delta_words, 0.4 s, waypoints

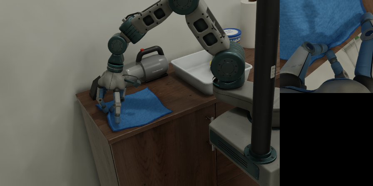R -208 659 1098, -29 95 -12, -88 -32 -37, 0, tips 0 -9 158, 101 0 154, 0 10 159, -105 0 152. Camera 694, -6 48 87, 99 13 0

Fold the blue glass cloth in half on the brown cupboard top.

R right 11 up 11 away 5 tipnear 7 tipleft 17 close 1t500510495i496500501m500483491r507500504
